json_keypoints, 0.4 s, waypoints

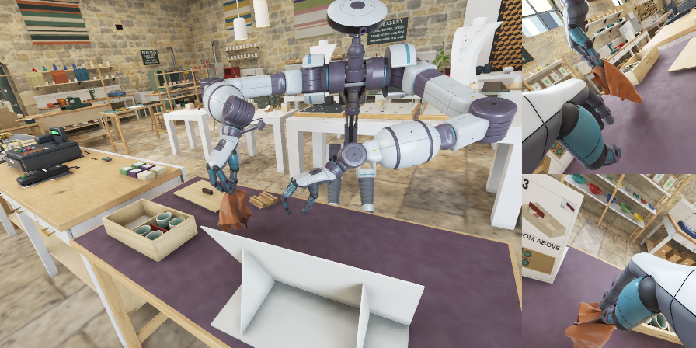R 741 -430 1053, -6 4 -100, 84 -53 -7, 0, tips 19 46 154, 31 61 154, 5 60 154. L 678 -223 947, 17 -34 -93, -42 83 -38, 40, tips 21 -28 153, 30 -88 155, 6 -89 154. Base. Camera 1463 -105 1421, -88 -26 -39, -24 97 -11
{"right": {"points": [748.5, -435.0, 1172.7, 732.9, -424.3, 1053.7, 749.8, -435.0, 1052.3], "thumb": [19.4, 45.8, 153.8], "index": [31.5, 60.9, 154.5], "middle": [5.2, 59.6, 154.2]}, "left": {"points": [657.5, -182.9, 1057.9, 665.2, -198.4, 935.4, 690.5, -247.9, 957.9], "thumb": [21.1, -28.1, 153.1], "index": [30.1, -88.4, 154.9], "middle": [5.7, -88.6, 154.2]}, "base": [0.0, 0.0, 0.000]}

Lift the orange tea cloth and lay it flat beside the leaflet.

{"right": {"points": [716.2, -420.5, 1244.8, 706.7, -414.1, 1124.9, 723.8, -424.5, 1124.7], "thumb": [24.6, 76.3, 141.7], "index": [28.1, 42.3, 146.1], "middle": [6.7, 50.9, 149.3]}, "left": {"points": [657.7, -183.1, 1058.0, 665.7, -198.5, 935.5, 690.9, -248.0, 958.1], "thumb": [21.2, -27.9, 153.2], "middle": [5.7, -88.2, 155.0]}}
